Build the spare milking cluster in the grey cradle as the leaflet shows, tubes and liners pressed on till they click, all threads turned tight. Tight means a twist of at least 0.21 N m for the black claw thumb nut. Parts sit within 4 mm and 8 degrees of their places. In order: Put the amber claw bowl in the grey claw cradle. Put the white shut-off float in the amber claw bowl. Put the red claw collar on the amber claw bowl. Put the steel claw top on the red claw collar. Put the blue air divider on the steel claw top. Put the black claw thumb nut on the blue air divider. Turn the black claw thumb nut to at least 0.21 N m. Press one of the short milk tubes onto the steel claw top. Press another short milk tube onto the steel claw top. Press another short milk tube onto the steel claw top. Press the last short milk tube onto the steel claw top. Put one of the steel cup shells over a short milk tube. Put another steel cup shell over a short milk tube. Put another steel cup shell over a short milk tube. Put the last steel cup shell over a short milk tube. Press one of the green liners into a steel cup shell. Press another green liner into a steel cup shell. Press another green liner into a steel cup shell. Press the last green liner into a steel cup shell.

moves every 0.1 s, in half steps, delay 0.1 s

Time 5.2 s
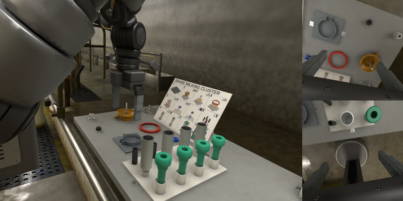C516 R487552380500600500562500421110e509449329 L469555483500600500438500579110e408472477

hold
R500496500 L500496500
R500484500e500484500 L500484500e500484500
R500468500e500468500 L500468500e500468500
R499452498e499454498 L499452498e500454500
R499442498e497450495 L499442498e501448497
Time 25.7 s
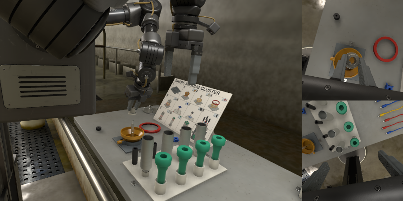C516 R523524379500600500544500410110e534421325 L487578454473588540583500555025e498473468

hold
hold
hold
hold
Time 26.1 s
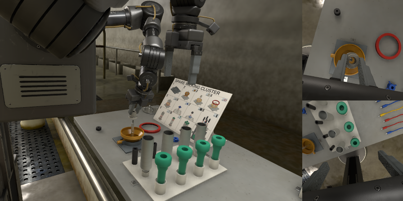C516 R523524379500600500544500410110e534421325 L487579454474588539583500555025e499474467

hold
L501514502
L501528502
L499536503
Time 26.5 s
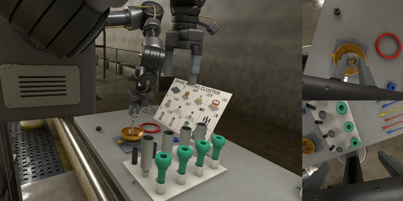C516 R523524379500600500544500410110e534421325 L487582454474588539583500555025e500476467

L500536500
L500538500
L499544498
L500558500
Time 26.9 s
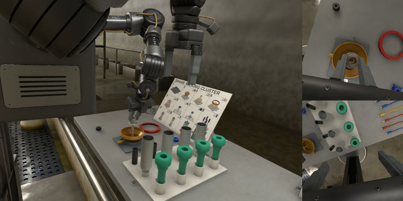C516 R523524379500600500544500410110e534421325 L487588454474588539583500555025e501482467

L500572500e510560489
L500578500
L500574500
L500560500
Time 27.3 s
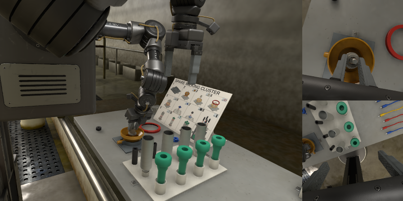C516 R523524379500600500544500410110e534421325 L487602454473588539583500556025e502493465

L500542500
L500522500
L499508498
hold
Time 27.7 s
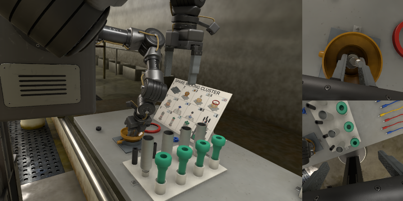C516 R523524379500600500544500410110e534421325 L487610454474588539583500555025e502501464

hold
L500502500500500500515
hold
L500500500
L500496500
L500476500
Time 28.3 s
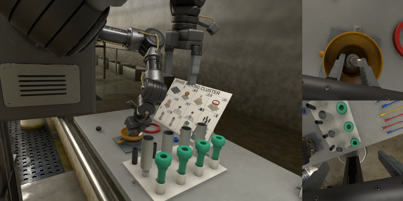C516 R523524379500600500544500410110e534421325 L487610454474588539583500555040e502501464

L500454500
L502426499494506499500e496428519
L504406500487514499500e485406529
L511394502481522500500e472390545
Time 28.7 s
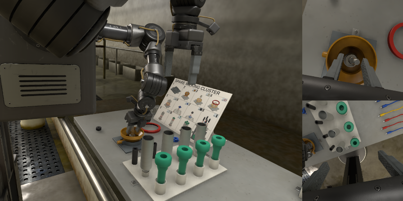C516 R523524379500600500544500410110e534421325 L487602454475589539584500554040e502494466

L522398507477526501500e458392553
L547420522477528501500
L569452534478530500500
L586492544479530497500e460502559
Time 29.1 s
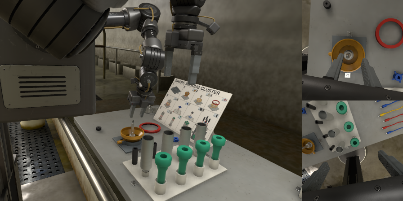C516 R523524379500600500544500410110e534421325 L494581456481594528593507536040e493471478

L588526551479530497500e465536561
L579550563479530497500e461564568
L568556572480532494500e459562562
L554556579481532493500e455566560
